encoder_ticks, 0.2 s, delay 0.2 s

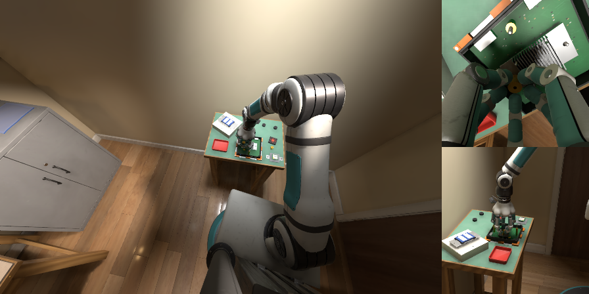R joints -26 40 106 0 35 -161, 525 226 55, 0 0 -100, -99 -11 0, 23, tips 0 -19 146, 18 -6 146, 11 16 146, -11 15 146, -18 -6 146. Torso joints 704. Camera 7 210 834, 48 16 -86, 31 -95 0
1754,2497,3253,2050,2443,218,23,0,-19,146,18,-6,146,11,16,146,-11,15,146,-18,-6,146,704

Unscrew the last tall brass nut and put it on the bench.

1755,2497,3254,2049,2441,710,23,0,-20,146,18,-7,146,11,16,146,-12,15,146,-19,-6,146,704
